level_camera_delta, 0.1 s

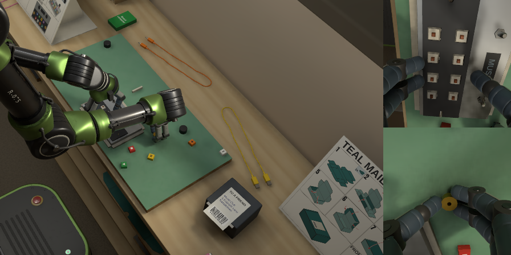R 9 1177 838, 0 100 0, 48 0 -88, 10, tips 0 -14 146, 12 13 147, -12 13 147. L -150 1151 885, 0 100 -1, 80 1 59, 51, tips 0 35 145, 12 -33 146, -12 -33 146. Base. Camera 1215, 8 80 59, 99 -10 0

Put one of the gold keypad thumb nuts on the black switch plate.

R500498500500500500490t500505497i500496498m500496498 L500489500500500500499t500500500i500500500m500500500 B500500500
